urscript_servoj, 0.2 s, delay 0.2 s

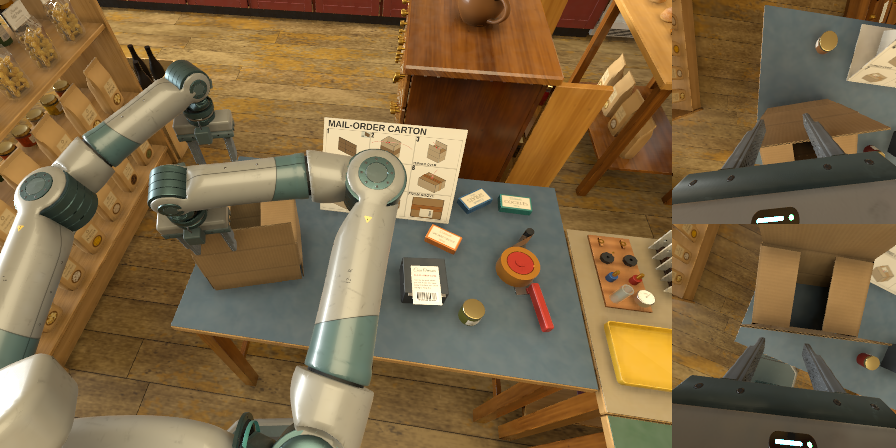R joints 106 19 -88 116 96 -90 91, 513 -8 282, 17 2 -99, 10 -99 0, 70. L joints 99 2 -84 47 92 -101 -129, 758 15 284, 0 0 -100, 10 -99 0, 70. Torso joints 750. Base. Camera 53 -287 1029, 57 0 -82, -2 -100 -2
servoj([1.8442, 0.3386, -1.5330, 2.0177, 1.6820, -1.5738, 1.5800]) # right
rq_move(116) # right
servoj([1.7221, 0.0417, -1.4655, 0.8131, 1.6001, -1.7564, -2.2585]) # left
rq_move(115) # left
set_torso([0.750])
set_base([0.000, 0.000, 0.0000])

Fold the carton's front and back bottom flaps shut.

servoj([1.8422, 0.3372, -1.5341, 2.0149, 1.6797, -1.5730, 1.5774]) # right
servoj([1.7211, 0.0442, -1.4650, 0.8190, 1.6001, -1.7560, -2.2542]) # left
set_base([0.000, 0.000, 0.0001])
